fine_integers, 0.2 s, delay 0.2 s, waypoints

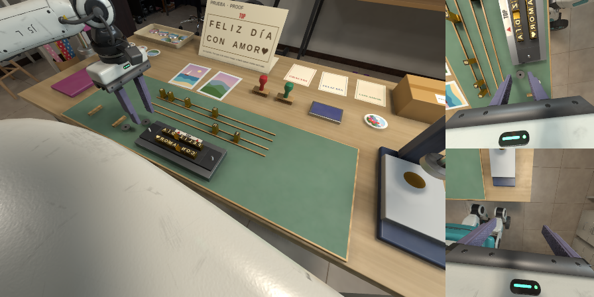R 270 -336 1039, 0 0 -100, 0 -100 0, 128. L 326 468 813, 0 0 -100, -100 -9 0, 44. Base. Head 35 53. Camera 131 43 1178, 49 35 -80, 58 -82 0
27023,-33617,103909,-31411,1,0,12800,32557,46760,81263,23160,-21203,-17,4440,0,0,0,6127,9245

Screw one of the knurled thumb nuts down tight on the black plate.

27024,-33623,103954,-31412,0,1,12800,32557,46760,79263,23108,-21249,19,4440,-41,-13,2,6120,9242
